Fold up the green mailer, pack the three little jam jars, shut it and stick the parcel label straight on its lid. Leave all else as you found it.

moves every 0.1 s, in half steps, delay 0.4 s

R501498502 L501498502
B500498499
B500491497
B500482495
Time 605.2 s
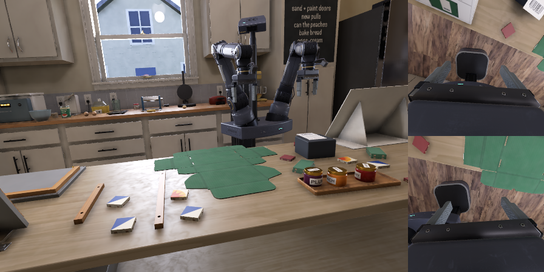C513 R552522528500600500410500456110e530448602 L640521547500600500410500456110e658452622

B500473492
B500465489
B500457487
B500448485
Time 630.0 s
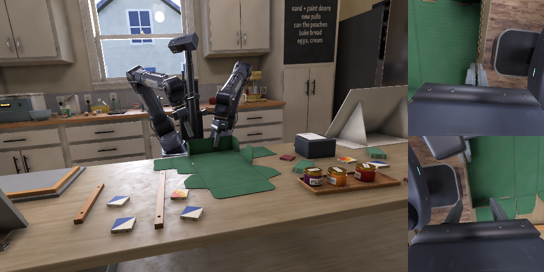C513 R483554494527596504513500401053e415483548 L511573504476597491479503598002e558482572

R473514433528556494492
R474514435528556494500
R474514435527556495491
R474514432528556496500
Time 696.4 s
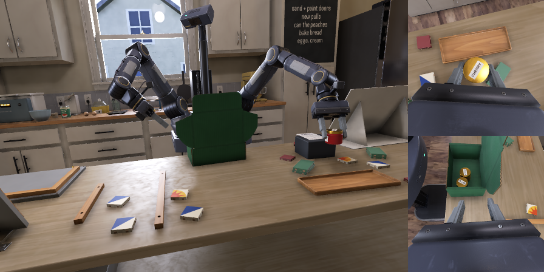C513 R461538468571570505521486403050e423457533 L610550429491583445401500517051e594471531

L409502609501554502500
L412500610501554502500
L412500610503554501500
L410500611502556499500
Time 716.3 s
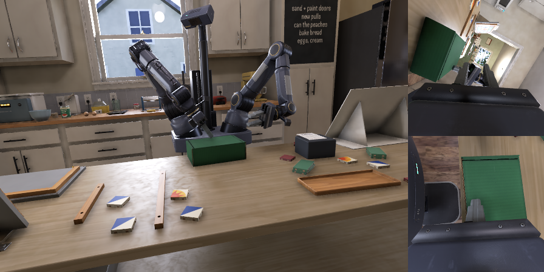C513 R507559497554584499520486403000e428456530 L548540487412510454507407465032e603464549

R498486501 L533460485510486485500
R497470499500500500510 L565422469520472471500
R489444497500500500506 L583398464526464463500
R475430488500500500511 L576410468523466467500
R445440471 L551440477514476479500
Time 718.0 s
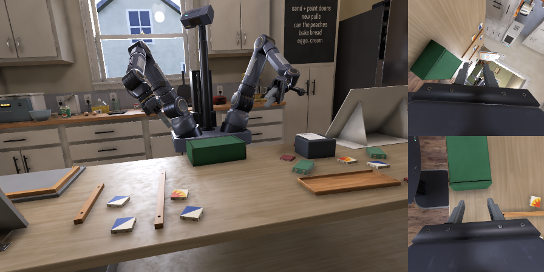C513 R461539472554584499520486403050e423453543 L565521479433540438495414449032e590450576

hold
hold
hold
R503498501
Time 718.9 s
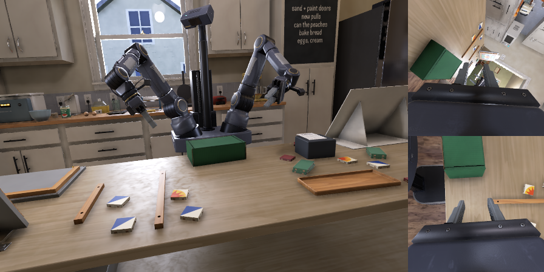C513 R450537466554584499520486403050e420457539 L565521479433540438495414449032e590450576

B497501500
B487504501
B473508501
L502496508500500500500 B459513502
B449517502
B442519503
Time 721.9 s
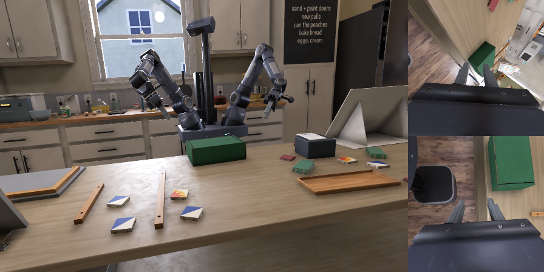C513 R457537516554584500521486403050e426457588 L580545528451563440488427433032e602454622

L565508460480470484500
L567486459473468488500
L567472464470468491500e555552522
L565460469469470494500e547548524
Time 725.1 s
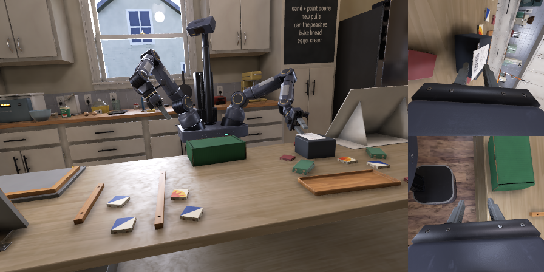C513 R457537516554584500521486403050e426457589 L615559496507542409504409458032e637495611

hold
hold
hold
hold
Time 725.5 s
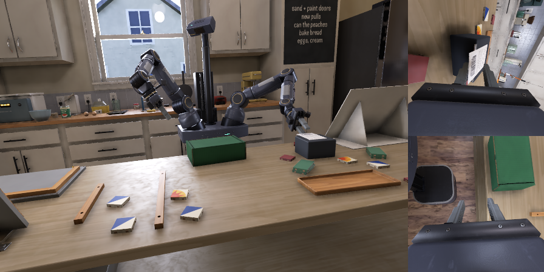C513 R457537516554584500521486403050e426457589 L616559493507542409504409458032e636495609

hold
hold
hold
L500476504
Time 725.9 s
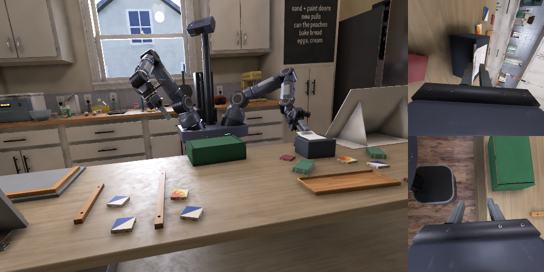C513 R457537516554584500521486403050e426457589 L616559492507542410504409458013e636494608

L499450507
L499436510
L499436510
L499438507
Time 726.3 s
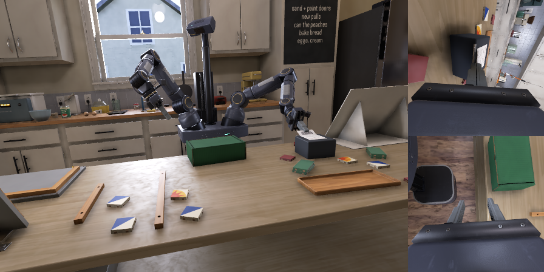C513 R457537516554584500521486403050e426457589 L616559493507542410504409458000e636494608

L499438507
L499436507
L499442507
L498460505
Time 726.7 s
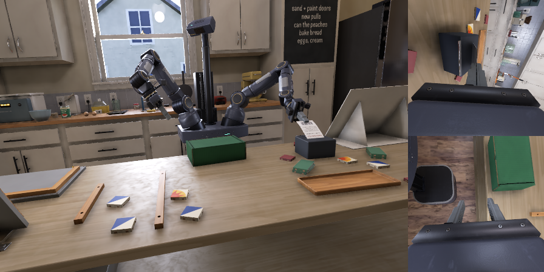C513 R457537516554584500521486403050e426457589 L616547494507542410504409458000e632484612

hold
hold
hold
hold
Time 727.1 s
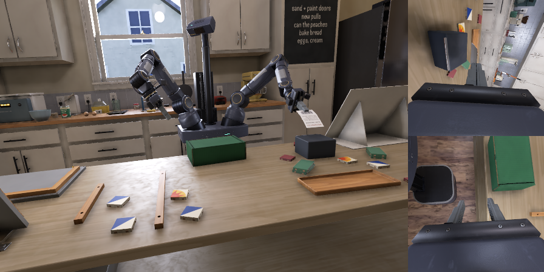C513 R457537516554584500521486403050e426457588 L616535495507542410504409458000e624473615

L480500502
L454502500500498500500
L418502497500496500500
L392502495500496500500e477494453
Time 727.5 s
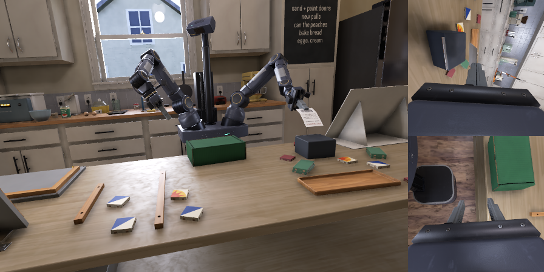C513 R457537516554584500521486403050e426457588 L615534495507542410504409458000e623471616

L376504494500496500500
L375506495500496500500
L375506495500496500500
L375504495500496500500
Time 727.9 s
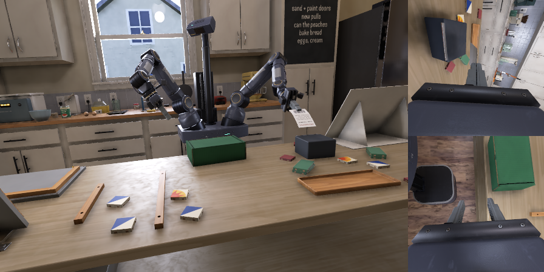C513 R457537516554584500521486403050e426457588 L607534495508542410504409458000e621470613

L374504494500494500500e455516417
L374504494e447522415
L376504494500496500500e439524417
L379502495500496500500
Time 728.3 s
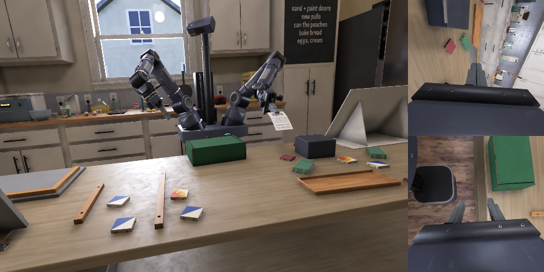C513 R457537516554584500521486403050e426456588 L582536493511542410505409458000e615470600

L375504495500496500500
L376504494500496500500
L376504494498496501500
L379504495498494501500e400534443
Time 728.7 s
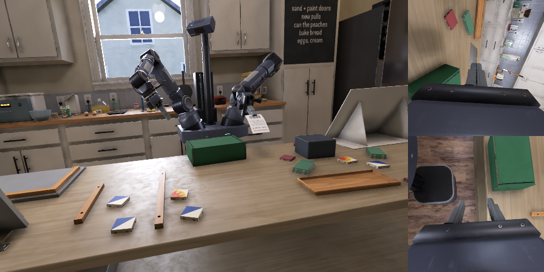C513 R457537516554584500521486403050e426457588 L553537492514542411507409458000e604473584

L379504495e397536449
L388504495500496500500e399532461
L424502498e431520478
hold
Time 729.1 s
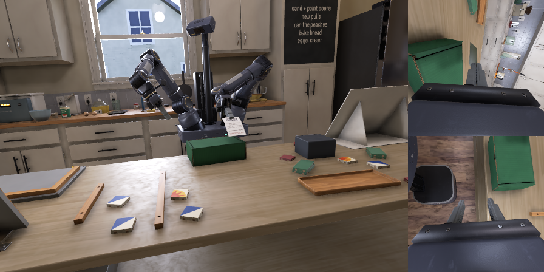C513 R457537516554584500521486403050e426456588 L527538491517542411508409459000e585478570

hold
hold
hold
hold
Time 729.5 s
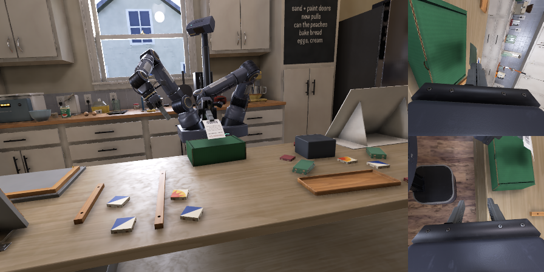C513 R457537516554584500521486403050e426456588 L508539490520542412509409459000e566484562

hold
L504496503
hold
hold
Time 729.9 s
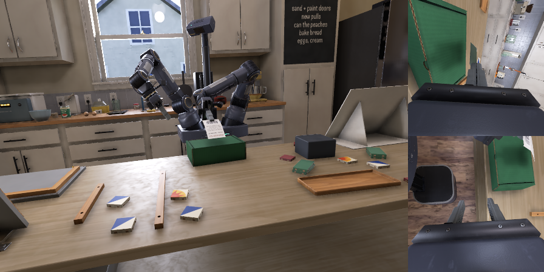C513 R457537516554584500521486403050e426456588 L508539490520542411509409459000e566484562

hold
L501510502
L501522502
L501530502
L499530503
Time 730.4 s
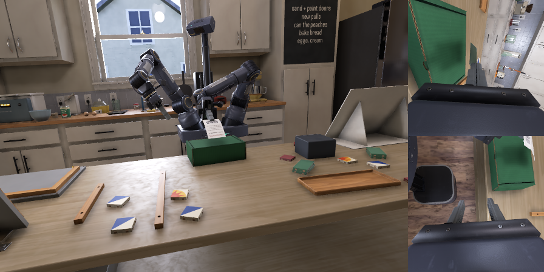C513 R457537516554584500521486403050e426456588 L508539490520542411509409459000e566484562

L498528505
L499526507
L500526512
L499528514
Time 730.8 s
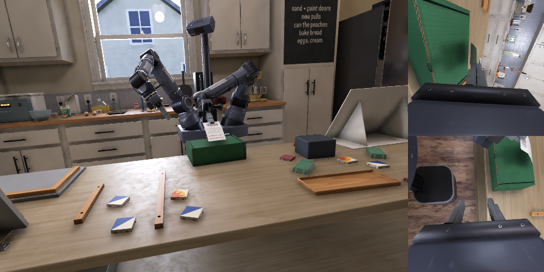C513 R457537516554584500521486403050e426456588 L508543490520542411509409459000e566485561

L497524515
L499524514
L500526512
L500528512500500500512
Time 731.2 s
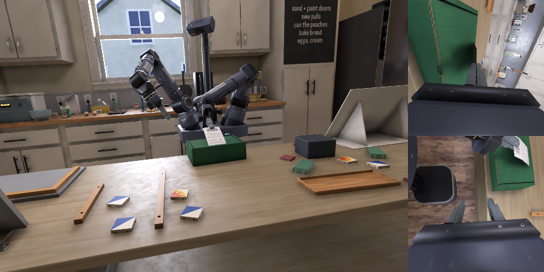C513 R457537516554584500521486403050e426456588 L508548490520542411509409459000e564488560

L499516507
hold
hold
hold
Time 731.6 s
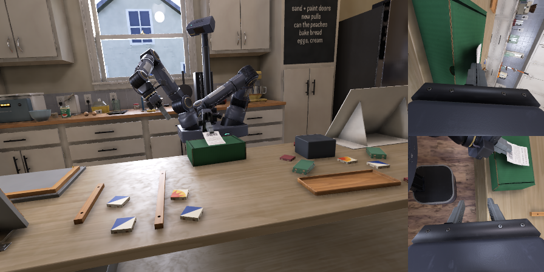C513 R457537516554584500521486403050e426456588 L507555493520542411509409459000e563491558

hold
hold
hold
L499494519
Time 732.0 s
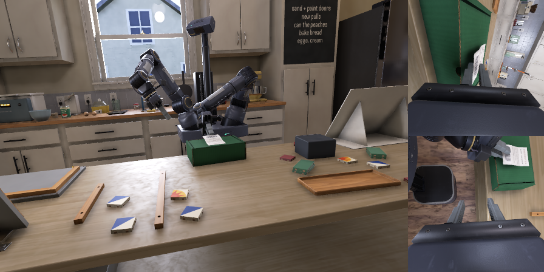C513 R457537516554584500521486403050e426456588 L507557494520542411509409459012e562492558

L495490532503500501503
L493480538511500503500
L497474531523498505488e522480511
L500468509533498507500e534482511
L507468483537500509500
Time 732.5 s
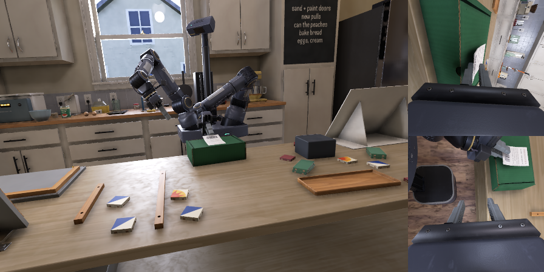C513 R457537516554584500521486403050e426456588 L507557494520542411509409459012e562491558

L514480454532500508500
L518496433524500507500
L521512422516500505500
L521514422511502503500
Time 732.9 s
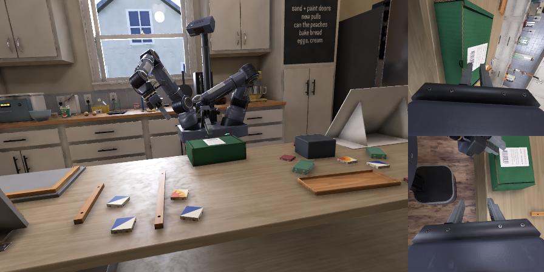C513 R457537516554584500521486403050e426457588 L506553501519552417512415449015e565488560

L521516422508502502500
L522516427508500502500
L515522453
L507528483
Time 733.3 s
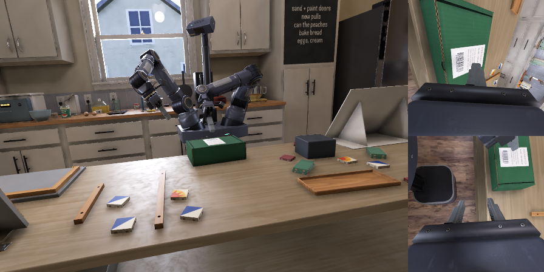C513 R457537516554584500521486403050e426457589 L508550490516569430516428433000e569490559

L501530502
L502526504
L500518504
L500506504
